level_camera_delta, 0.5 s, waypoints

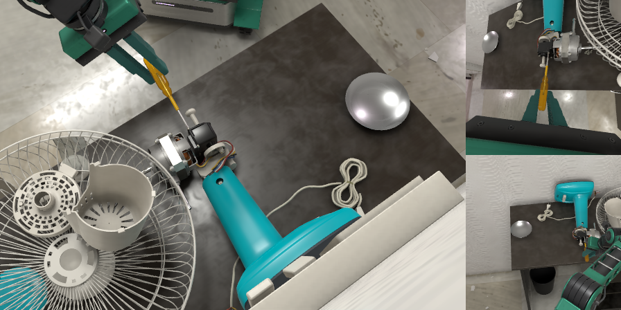R -142 816 460, 44 89 -6, -83 38 -41, 19. Camera 901, 0 94 35, 100 0 0

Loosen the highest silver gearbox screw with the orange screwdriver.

R506500499460489568481
